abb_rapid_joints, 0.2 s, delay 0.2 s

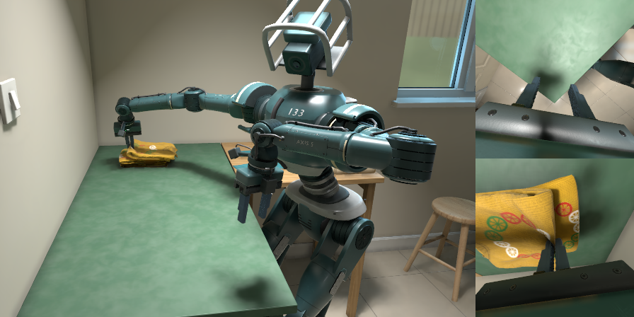R joints 73 80 -82 45 72 -81 -100, 309 -788 80, -19 -32 -93, 92 -38 -6, 5. L joints 109 57 -100 132 97 -81 -13, 349 179 173, 9 -8 -99, -99 -5 -9, 54. Torso joints 318. Base. Camera 876 868 616, -54 -78 -33, -83 56 3
T_ROB_R: MoveAbsJ [72.9,80.2,-82.0,45.1,71.9,-80.6,-100.4], vmax, fine, tool0;
T_ROB_R: g_MoveTo 5.2;
T_ROB_L: MoveAbsJ [108.7,57.0,-100.1,131.9,97.5,-81.4,-13.5], vmax, fine, tool0;
T_ROB_L: g_MoveTo 53.9;
Set_torso [317.6];
Set_base [0.0,0.0,0.0];

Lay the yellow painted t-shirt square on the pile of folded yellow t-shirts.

T_ROB_R: MoveAbsJ [72.9,76.8,-81.6,39.5,71.9,-79.0,-103.2], vmax, fine, tool0;
T_ROB_R: g_MoveTo 4.8;
Set_base [0.1,-0.1,0.0];
